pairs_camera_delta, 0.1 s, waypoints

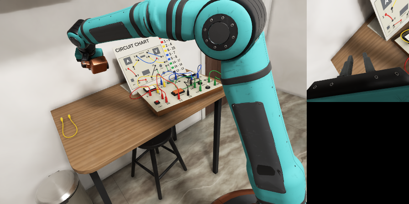R -291 -170 923, -9 40 91, 100 3 8, 30. Base. Camera 1298, -15 -84 -52

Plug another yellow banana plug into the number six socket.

position x=-99 y=+47 z=-8 rotation rx=+6.8 ry=-10.3 rz=-7.4 | base forward=-1 left=+1 turn_left=+0.0
